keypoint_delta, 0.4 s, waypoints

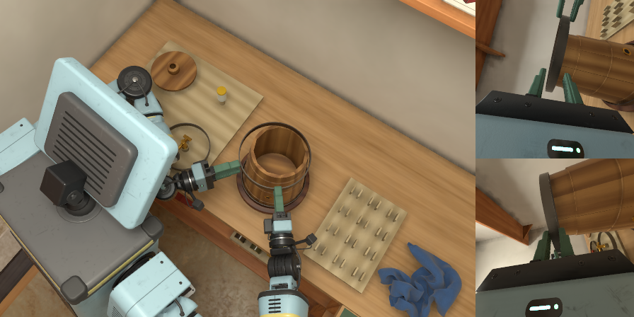R 113 1158 359, -5 0 100, 0 100 0, 18. L -4 1159 434, 95 0 31, 1 100 -1, 34. Base. Camera 2292, 0 93 37, 100 0 0

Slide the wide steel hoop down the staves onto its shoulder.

R500500500500517499500481499 L508499502501501499501501499
